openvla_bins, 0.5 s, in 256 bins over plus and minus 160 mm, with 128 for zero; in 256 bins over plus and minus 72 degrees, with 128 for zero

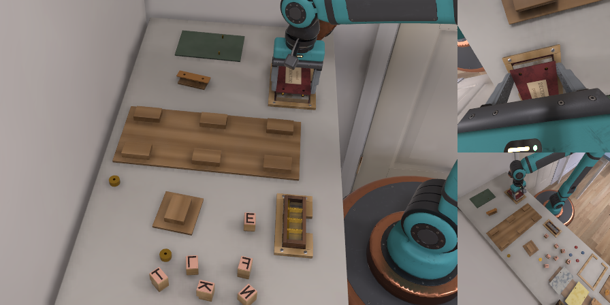R 154 -157 1332, -2 68 73, -100 -8 4, 81. Camera 906, 2 -68 -73

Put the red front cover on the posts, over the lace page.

128 134 134 128 128 128 166
